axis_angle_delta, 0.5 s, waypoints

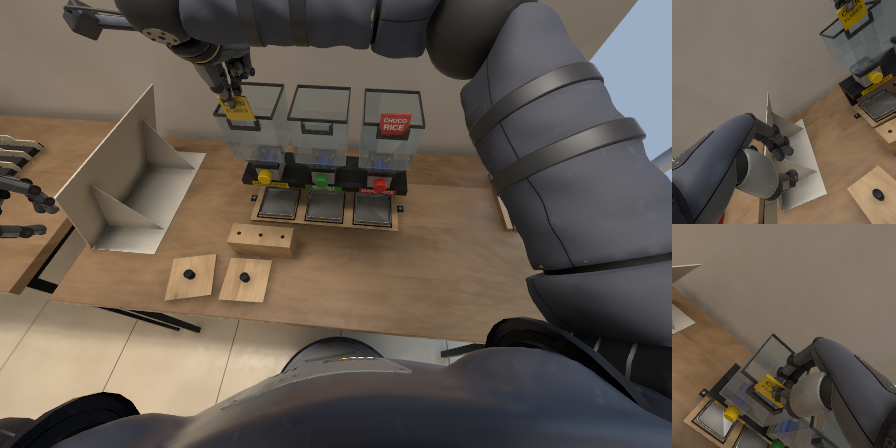R 582 110 1136, 13 -2 -99, 99 -11 13, 0, tips 16 39 123, 22 53 125, 6 51 123, -10 43 57, -20 38 54. L 399 412 1082, 25 -4 -97, -95 17 -26, 18, tips 15 -30 124, 23 -63 125, 6 -64 125, -10 -40 66, -21 -39 60. Base. Camera 118 -10 1406, 52 -9 -85, -16 -99 0

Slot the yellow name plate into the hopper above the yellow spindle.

right position: -0.1 -0.6 -1.2; rotation: 0.98 0.20 0.00 4.1; thumb: 0.5 3.4 -1.9; index: -0.3 -2.0 -1.0; middle: -0.1 -1.8 -1.2; ring: 0.0 0.0 -0.1; little: 0.1 0.0 0.0
left position: 0.0 -0.1 0.0; rotation: 0.98 0.19 0.10 0.1; thumb: 0.0 0.0 0.0; index: 0.0 0.0 0.0; middle: 0.0 -0.1 0.0; ring: 0.0 0.0 0.0; little: 0.0 0.0 -0.1
base: 0.0 0.0 0.0
